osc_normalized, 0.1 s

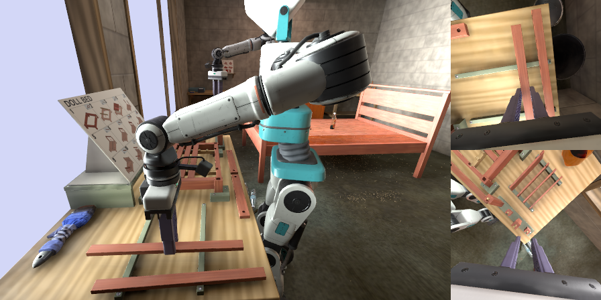R 419 -380 254, 0 0 -100, 80 -60 0, 30. L 295 561 55, 0 0 -100, -26 96 0, 23. Base. Camera 99 896 425, 19 -91 -36, -98 -21 1

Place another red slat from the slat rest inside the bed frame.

[0.000, 0.000, 0.000, 0.000, 0.000, 0.000, 0.53, 0.020, -0.133, 0.062, 0.000, -0.002, -0.117, 1.00, 0.000, 0.000, 0.000]
